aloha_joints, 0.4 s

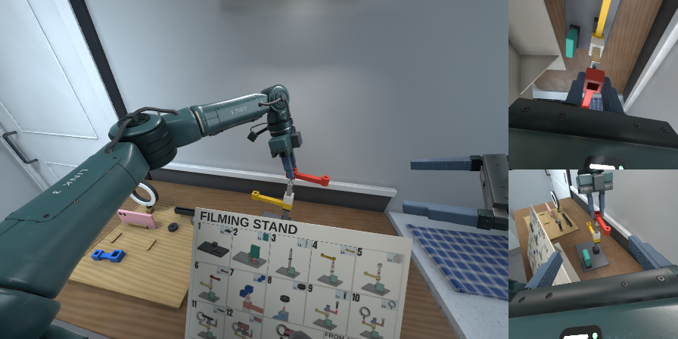R joints 29 45 11 126 -83 82 -26, 417 -207 351, 47 80 -37, 88 -42 21, 110. L joints 100 12 -89 57 -67 86 125, 560 5 259, -6 -33 -94, 98 -20 1, 27. Torso joints 491. Base. Camera 117 20 531, 83 19 -53, 22 -97 0
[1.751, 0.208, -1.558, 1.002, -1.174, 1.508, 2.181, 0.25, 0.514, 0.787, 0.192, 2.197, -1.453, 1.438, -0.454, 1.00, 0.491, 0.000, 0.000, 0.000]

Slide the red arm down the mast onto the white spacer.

[1.745, 0.212, -1.560, 1.005, -1.178, 1.503, 2.177, 0.01, 0.514, 0.786, 0.192, 2.196, -1.454, 1.438, -0.454, 1.00, 0.491, 0.000, 0.000, 0.000]
